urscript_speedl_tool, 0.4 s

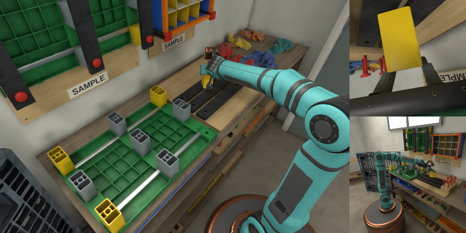R 185 643 1015, -3 59 81, -100 0 -4, 50. Camera 788, 0 70 72, 100 -1 0

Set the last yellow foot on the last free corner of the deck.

speedl(in_tool([0.158, 0.057, -0.230, -0.54, 0.03, -0.41]), a=5)
rq_move(154)
